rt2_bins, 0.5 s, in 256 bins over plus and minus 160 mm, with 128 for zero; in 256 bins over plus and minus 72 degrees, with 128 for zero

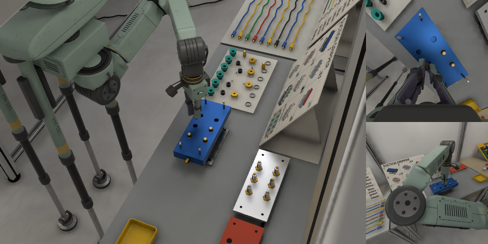R 543 77 978, -1 1 -100, 84 -55 -1, 9. Base. Camera 1073 -720 2029, -39 53 -75, 85 52 -8

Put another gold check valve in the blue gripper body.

0 127 122 118 128 128 128 255 128 128 128
